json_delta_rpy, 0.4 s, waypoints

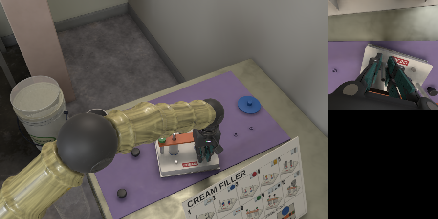R 871 -362 82, 0 0 -100, -82 58 0, 17. Base. Camera 306 -736 1132, 45 45 -77, 71 -70 0

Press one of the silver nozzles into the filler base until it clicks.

{"arm": {"position": {"x": 0.2, "y": 0.6, "z": -12.5}, "grip": 0.00}}
